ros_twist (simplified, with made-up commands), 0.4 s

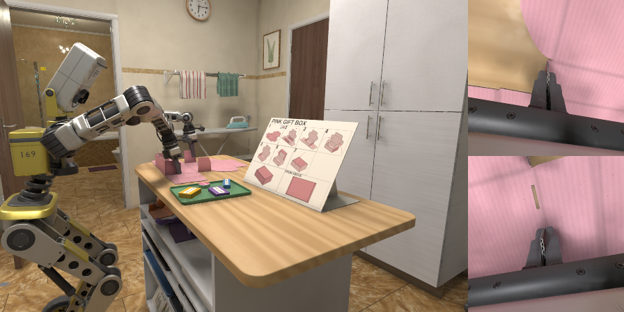R 489 -75 17, 24 0 -97, 0 -100 0, 3. L 633 155 47, 12 0 -99, 0 -100 0, 2. Base. Camera 167 -1319 319, 43 88 -18, 90 -44 0

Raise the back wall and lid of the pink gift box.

right_twist: {linear: {x: 0.000, y: 0.000, z: 0.000}, angular: {x: 0.00, y: 0.00, z: 0.00}}
right_gripper: {position: 0.004}
left_twist: {linear: {x: -0.013, y: 0.001, z: 0.011}, angular: {x: 0.00, y: 0.06, z: 0.00}}
left_gripper: {position: 0.003}
cmd_vel: {linear: {x: 0.000, y: 0.000}, angular: {z: 0.000}}
